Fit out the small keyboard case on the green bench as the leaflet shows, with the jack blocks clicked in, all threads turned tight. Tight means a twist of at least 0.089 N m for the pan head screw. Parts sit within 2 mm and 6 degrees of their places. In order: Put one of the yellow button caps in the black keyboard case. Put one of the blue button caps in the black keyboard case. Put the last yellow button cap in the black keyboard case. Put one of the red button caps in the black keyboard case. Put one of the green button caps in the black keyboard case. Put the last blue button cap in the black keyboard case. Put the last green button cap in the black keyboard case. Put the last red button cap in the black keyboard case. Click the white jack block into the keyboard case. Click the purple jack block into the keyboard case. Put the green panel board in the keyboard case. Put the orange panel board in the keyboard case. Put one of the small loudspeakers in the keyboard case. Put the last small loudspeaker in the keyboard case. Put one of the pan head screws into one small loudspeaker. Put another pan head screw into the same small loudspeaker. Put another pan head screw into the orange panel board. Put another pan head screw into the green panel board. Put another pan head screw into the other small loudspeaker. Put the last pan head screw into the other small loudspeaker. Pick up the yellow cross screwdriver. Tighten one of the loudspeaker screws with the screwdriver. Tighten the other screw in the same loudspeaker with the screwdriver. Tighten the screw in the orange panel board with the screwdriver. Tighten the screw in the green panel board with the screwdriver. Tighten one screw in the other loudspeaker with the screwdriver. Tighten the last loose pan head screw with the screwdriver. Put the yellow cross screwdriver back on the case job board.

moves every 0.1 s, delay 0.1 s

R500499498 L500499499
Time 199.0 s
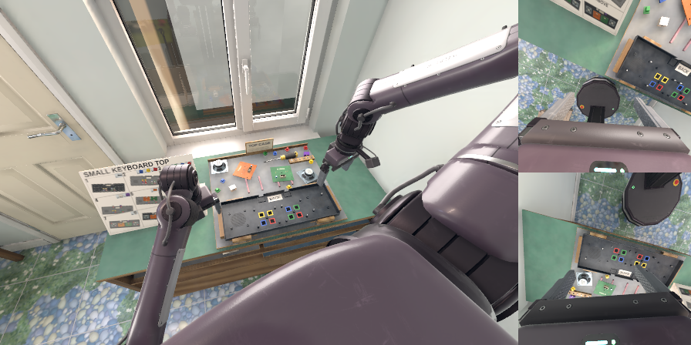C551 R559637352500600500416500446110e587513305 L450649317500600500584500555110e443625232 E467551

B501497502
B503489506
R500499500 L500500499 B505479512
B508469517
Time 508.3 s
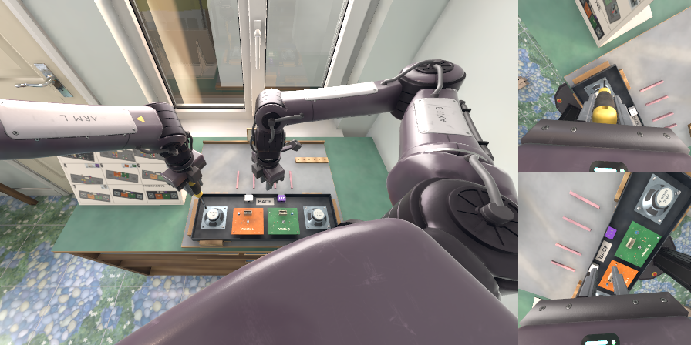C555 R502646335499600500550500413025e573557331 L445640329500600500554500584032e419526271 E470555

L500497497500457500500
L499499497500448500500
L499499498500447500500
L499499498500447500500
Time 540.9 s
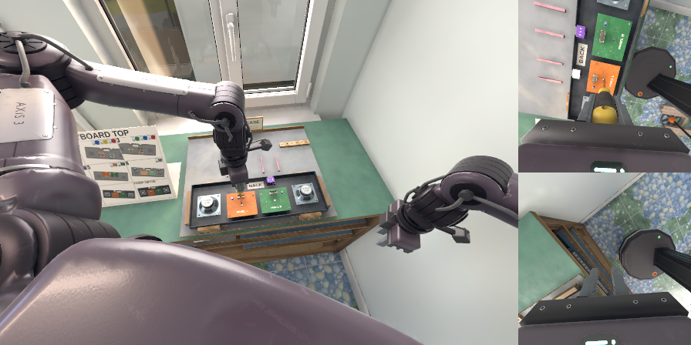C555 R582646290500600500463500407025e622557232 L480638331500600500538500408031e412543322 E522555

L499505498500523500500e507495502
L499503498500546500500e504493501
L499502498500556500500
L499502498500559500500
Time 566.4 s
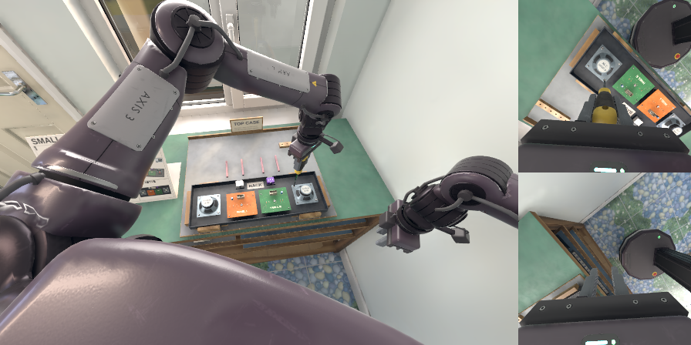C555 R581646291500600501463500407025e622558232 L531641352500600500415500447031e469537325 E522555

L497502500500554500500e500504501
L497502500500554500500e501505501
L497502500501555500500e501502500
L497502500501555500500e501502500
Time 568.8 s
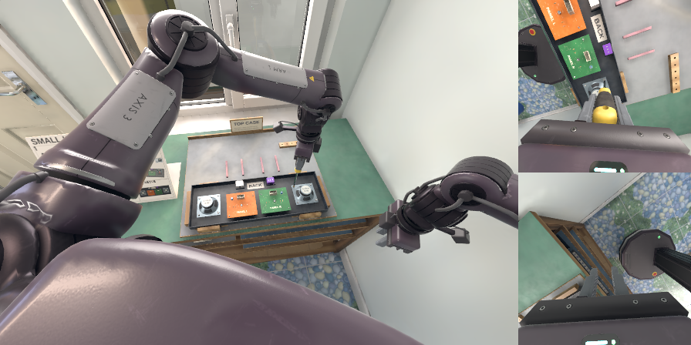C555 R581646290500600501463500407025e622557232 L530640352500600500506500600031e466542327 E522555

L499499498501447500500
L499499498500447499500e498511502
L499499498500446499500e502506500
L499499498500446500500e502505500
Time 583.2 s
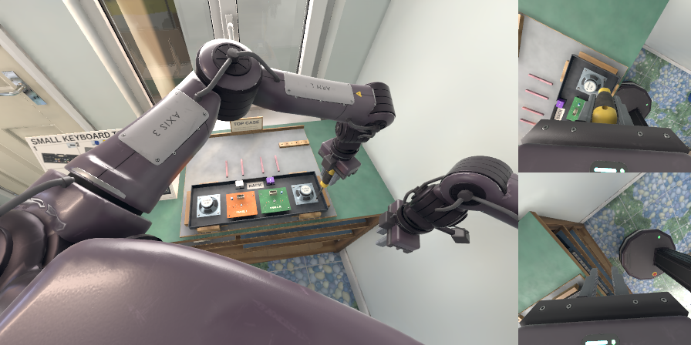C555 R581646290500600501463500407025e621557232 L551640337500600500547500412031e482547320 E522555

L498503499
L498502499500500500500
hold
hold
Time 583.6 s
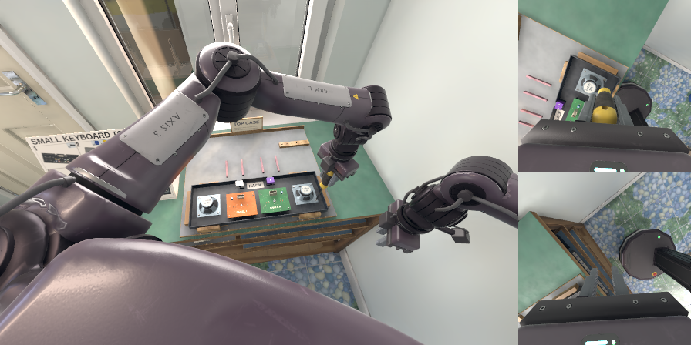C555 R581646290500600501463500407025e622557232 L552641337500600500547500412031e482547321 E522555

L499501499500523500500
L499501499500546500500
L499501498500554500500e507488494
L499501498501555500500
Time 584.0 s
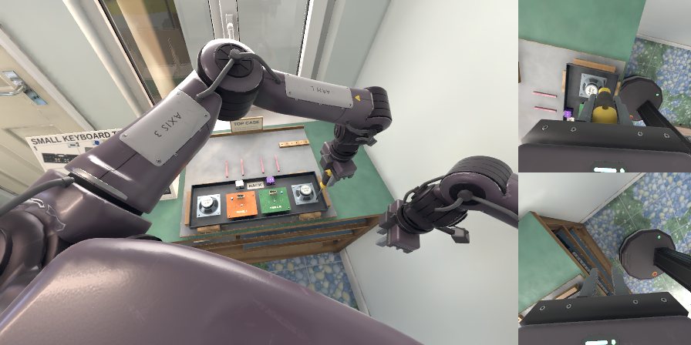C555 R581646291500600501463500407025e622558232 L552641337500600499505499400031e484544319 E522555

L498501498501556500500
L498501499500555500500
L498501499500555500500e504494496
L497501499501555499500e503498498
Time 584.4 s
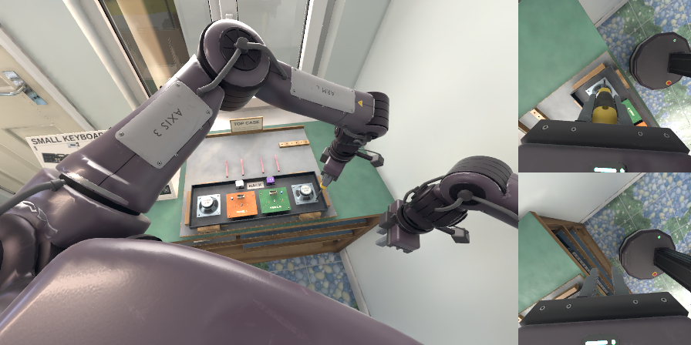C555 R581646291500600501463500407025e621557233 L552641336500600499429499429031e485539318 E522555

L497501499501555499500e501501500
L497501500500555500500e501504500
L498501500500555500500e501503500
L497501500501555499500e501501500
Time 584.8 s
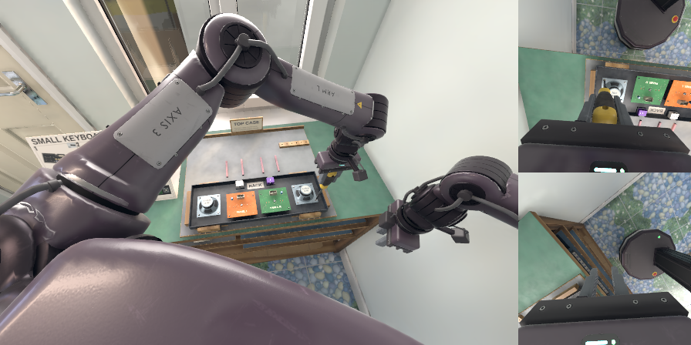C555 R581646291500600501463500407025e621557233 L551641336500600499400500505031e485538318 E522555

L497501500501555499500e501501500
L498501501500555499500e503503499
L498501501500554500500e502503499
L498501500501555500500e501504500
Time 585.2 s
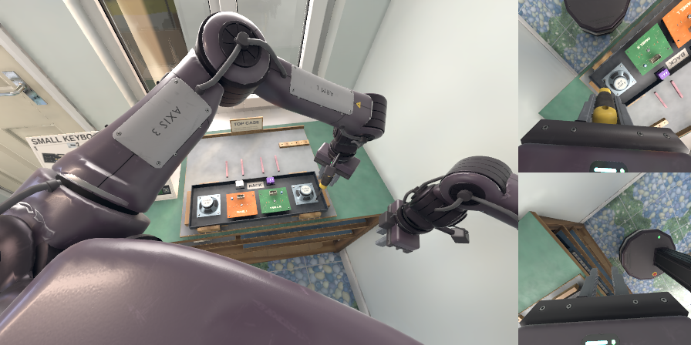C555 R581646291500600501463500407025e622558232 L551641336500600499437500577031e485538318 E522555

L498501500501555499500e502503500
L499501501500554499500e502504500
L499501501500555499500e502504500
L499501500500555499500e503503499
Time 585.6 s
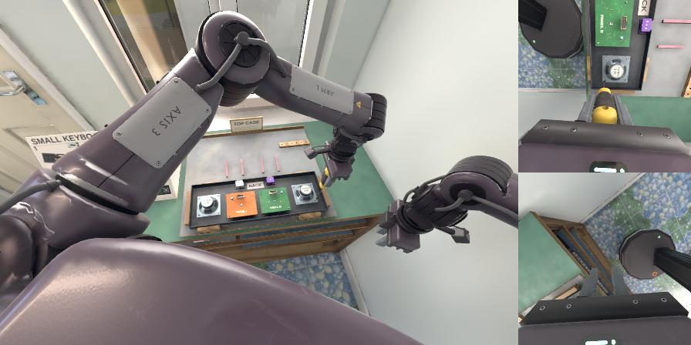C555 R581646291500600501463500407025e622557232 L551641337500600500514500599031e485538318 E522555

L499501500500555499500e502504500
L500501500500555499500e503504499
L500501500500555499500
L500501499501551499500
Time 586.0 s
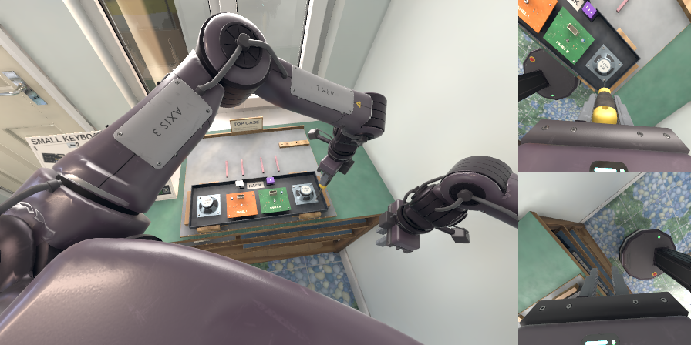C555 R581646290500600500463500407025e622557232 L551641337500600499583501556031e485537317 E522555

L500497499501532500500
L499494499500507500500
L498494500500479499500
L497497499500457499500
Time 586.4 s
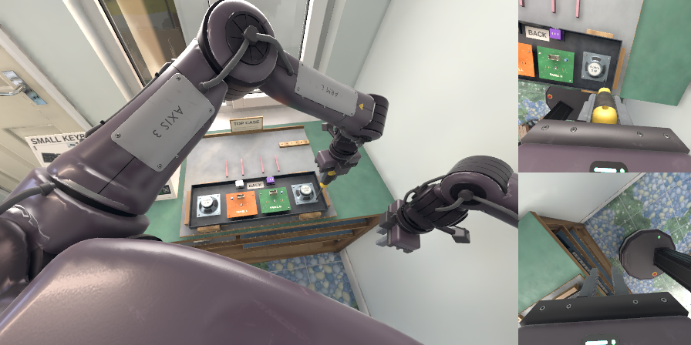C555 R581646290499600501463500407025e621557232 L551640337500600500596500527031e485535316 E522555

L497499499500448500500
L497499499500447500500
L498499498500446500500
L498499498500446500500
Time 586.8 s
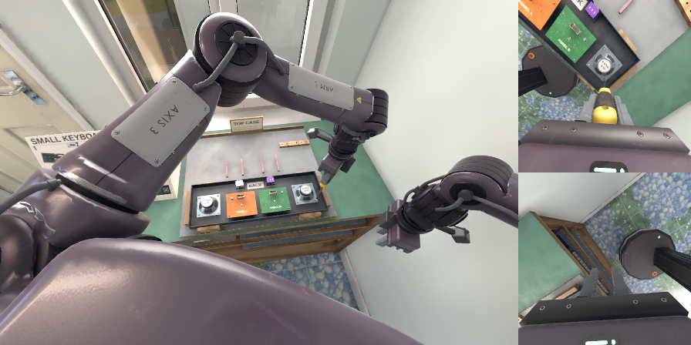C555 R581646290500600501463500407025e621557232 L551639337500600500549500587031e483541319 E522555

L498499498500447500500
L499499498500446500500
L499500498500446500500e501511501
L498500498500447500500e501504500
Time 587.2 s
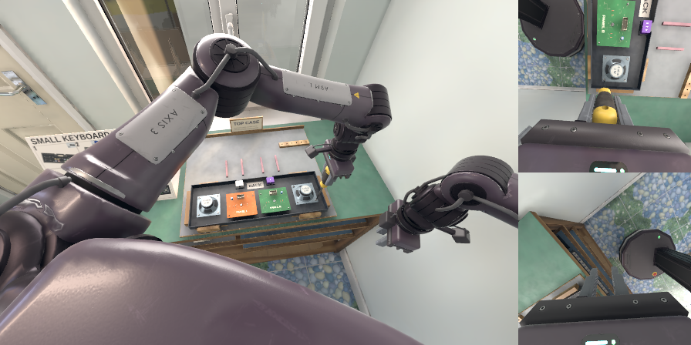C555 R581646290500600501463500407025e621557232 L551639336500600500470500595031e482546321 E522555

L499499498500447500500e502501499
L499498499500446500500e502501499
L499498499500446500500e504503498
L499499499500447500500e505500497
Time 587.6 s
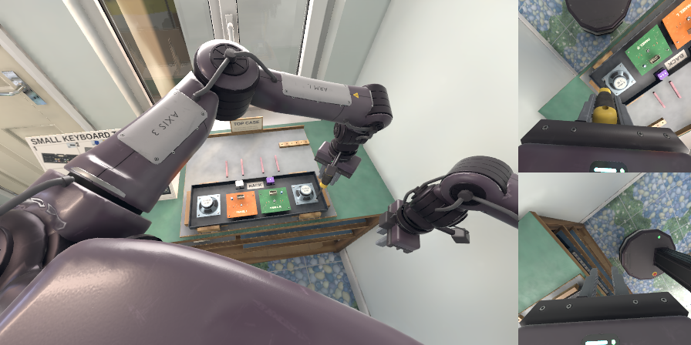C555 R581646290500600501463500407025e621557232 L551640336500600500410500544031e481547321 E522555

L500500498500446500500e502501499
L500499499500446500500e504502498
L499499499500446500500e504502498
L499499499500447500500e503499498
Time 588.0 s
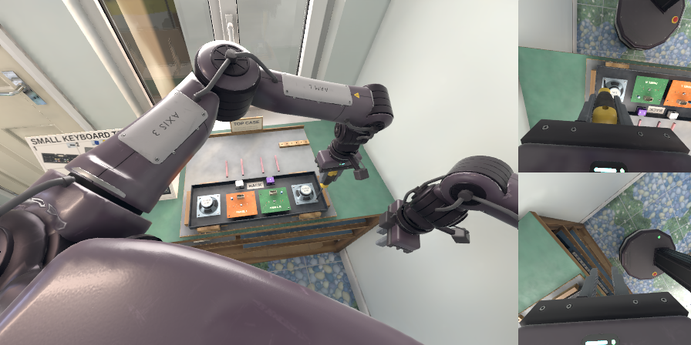C555 R581646290500600501463500407025e621557232 L551640336500600500407500464031e482547321 E522555

L499499499500447500500e502502499
L499498500500446500500e502502499
L499499500500446500500e505500497
L499499500500446500500e504503498
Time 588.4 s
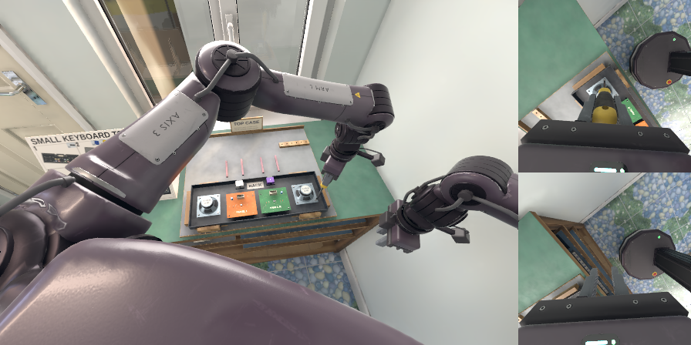C555 R581646290500600501463500407025e621557232 L551640336500600500462500407031e482546320 E522555

L499499500500446500500e504503498
L498500500500450500500
L498503500500469500500
L498506499500493500500
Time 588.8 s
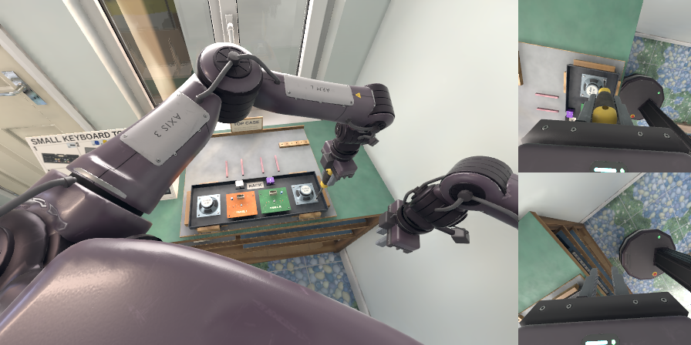C555 R581646290500600501463500407025e621557232 L552640337500600500536500407031e482549321 E522555

L498504498500521500500
L498501498500543499500
L498501498500553500500
L499501498500554500500
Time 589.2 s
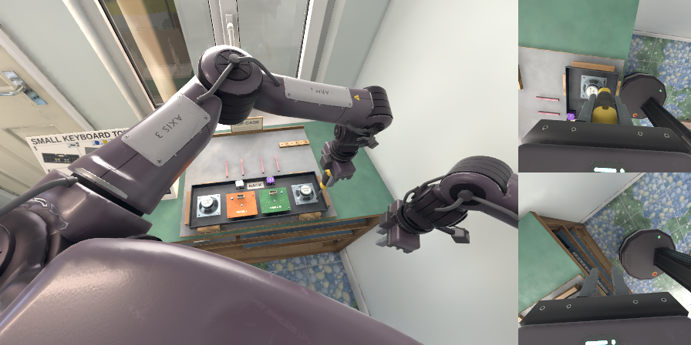C555 R581646291500600501463500407025e622558232 L552641337500600500497500400031e483547320 E522555

L498501498500555500500e506485494
L498501498501555500500
L498501499501555499500
L498501499500554500500
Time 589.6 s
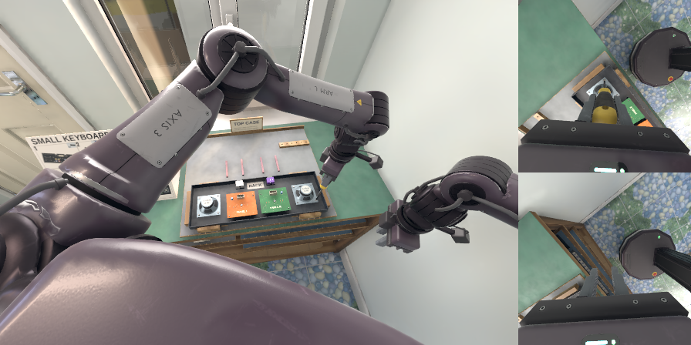C555 R581646291500600501463500407025e622558232 L552641336500600500425500434031e485540318 E522555

L498501500500554500500e502498498
L497501499501554499500e501501500
L497501500500554499500e501502500
L497501500500555499500e501502500
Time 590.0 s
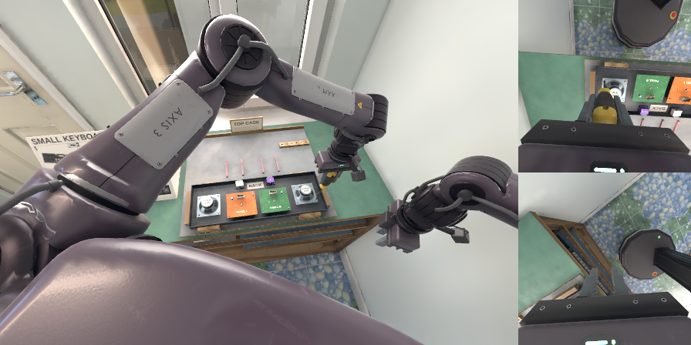C555 R581646291500600501463500407025e621558232 L551641336500600500400500509031e485538317 E522555

L498501500501555499500e501505501
L498501500501554500500e501504500
L498501501500554500500e501504500
L498501501500554499500e501502500
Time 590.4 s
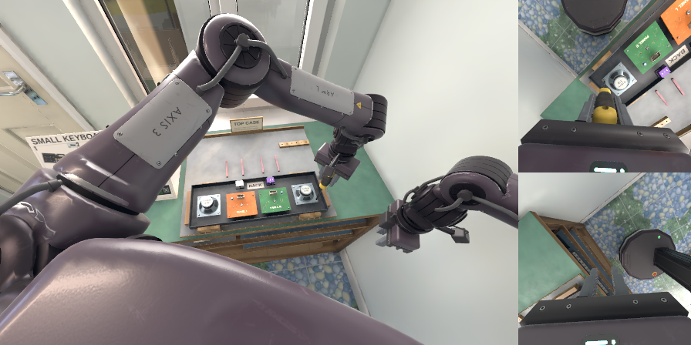C555 R581646291500600501463500407025e622557232 L551641336500600500431500573031e485538318 E522555

L498501501500554499500e502501499
L499501500501554499500e502501499
L499501500501554499500e502504500
L499501501500554500500e502505500
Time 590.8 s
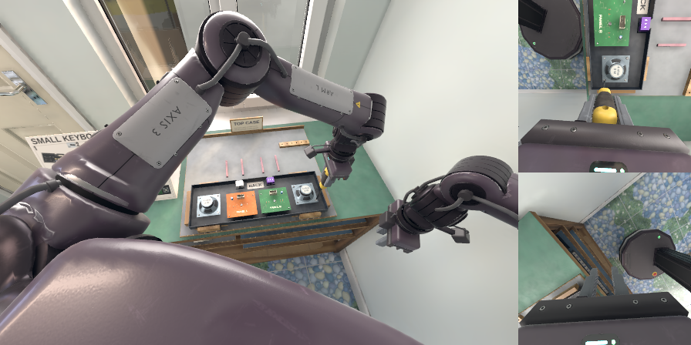C555 R581646291500600501463500407025e622557232 L551641337500600500516500599031e485538318 E522555

L500501501500554500500e502506500
L500501500500554499500
L499501500500554499500
L500501499501551499500
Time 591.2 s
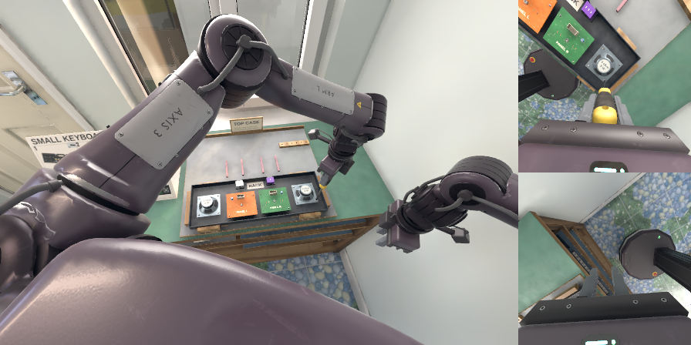C555 R581646291500600501463500407025e621558232 L551641337500600499577501564031e485538317 E522555

L500501499501532500500
hold
hold
L498501499500500499500
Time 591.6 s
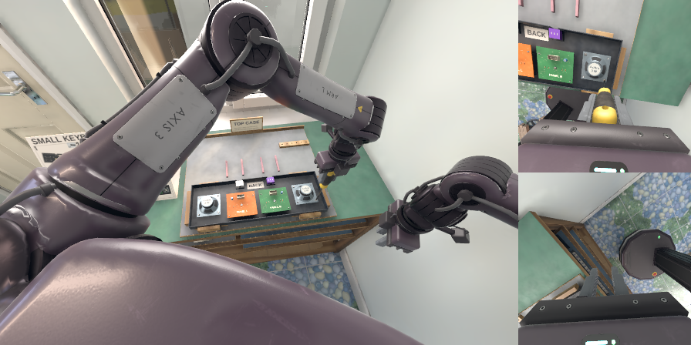C555 R581646291499600501463500407025e621558233 L551642337499600500598501521031e487534315 E522555

hold
hold
L499497499
L499494499500496500500
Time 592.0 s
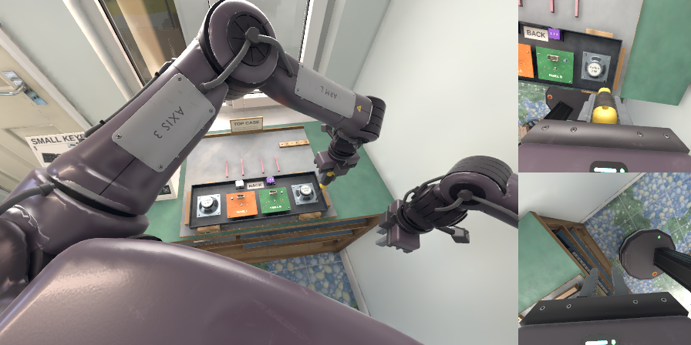C555 R581646291500600501463500407025e622558232 L551641337500600500598500521031e487534315 E522555

L499494499500477500500
L498497499500457500500
L497499499500448500500
L497499499500447500500
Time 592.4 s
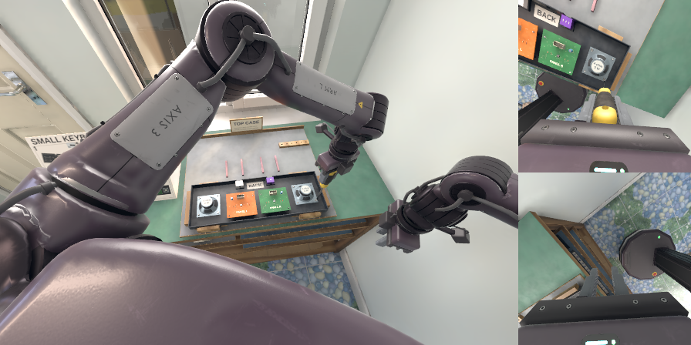C555 R581646290500600501463500407025e621557232 L551640337500600500580500561031e485537317 E522555

L497499499500447500500
L498499498500447500500
L498499498501447500500
L498499499501446500500
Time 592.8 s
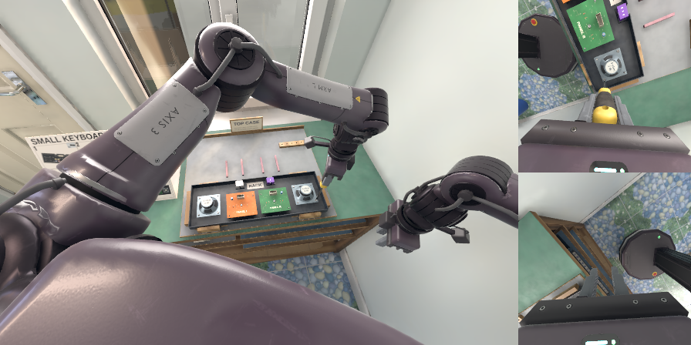C555 R581646290500600501463500407025e621557232 L551640337500600500511500599031e482544320 E522555

L499499498500446500500
L499500498500446500500e502509500
L498500498500447500500e502502499
L499499498500447499500e503499498
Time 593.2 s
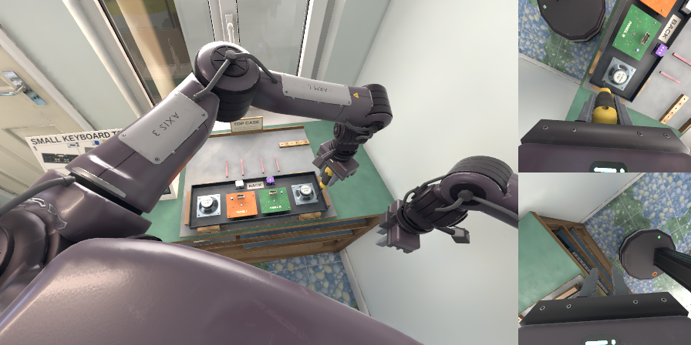C555 R581646290500600501463500407025e621558232 L551640336500600500434500576031e482547321 E522555

L499498499500446499500
L499498499500446500500e504502498
L499500499500447500500e505497497
L500499499500447500500e505499497
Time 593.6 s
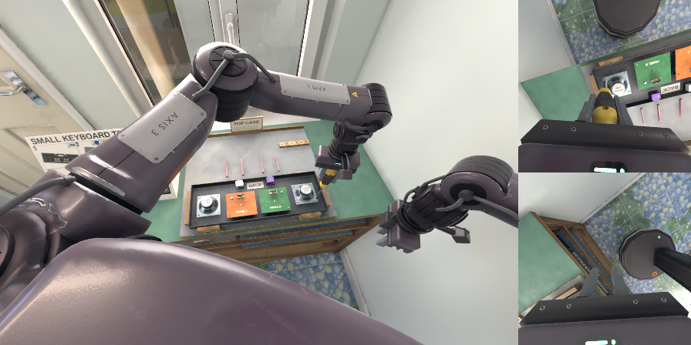C555 R581646290500600501463500407025e621557232 L551640336500600500400500504031e482547321 E522555

L500499499500446500500e504502498
L499499499500446500500e504503498
L499499499500446500500e505502497
L499499500500446500500e505501497
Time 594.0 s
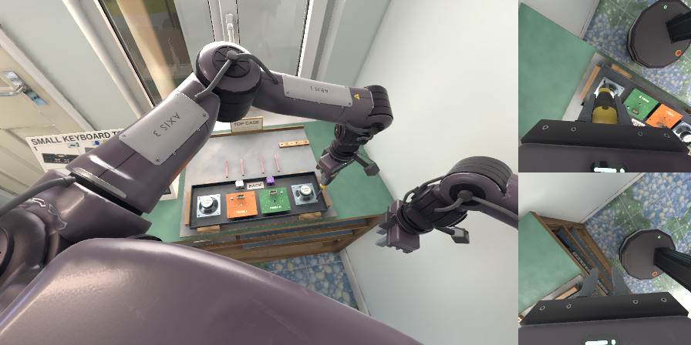C555 R581646290500600501463500407025e621558232 L551640336500600500429500430031e482547320 E522555

L499498500500446500500e502502499
L499498500500447499500e502502499
L498499500500447500500e502501499
L498500500500450500500
